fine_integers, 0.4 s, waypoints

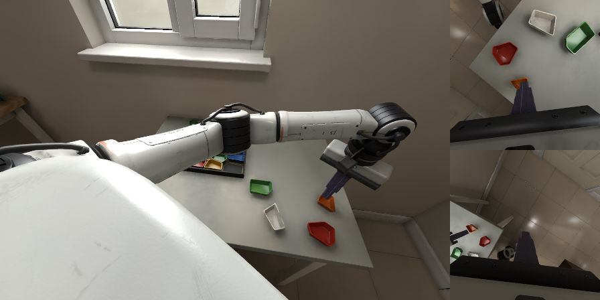R 430 -331 262, 1 0 -100, -59 -81 0, 0. L 529 -15 59, -1 0 -100, 11 99 0, 0. Base. Head 40 46. Camera 132 51 516, 53 45 -72, 64 -77 0
43016,-33054,26222,29877,-9693,92,0,52905,-1541,5901,-1764,-31280,-18,0,0,0,0,6988,8035

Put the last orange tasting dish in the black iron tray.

43009,-33031,26223,29897,-9703,90,0,53276,-2590,5615,-1407,-31361,68,271,17,13,2,6965,8035
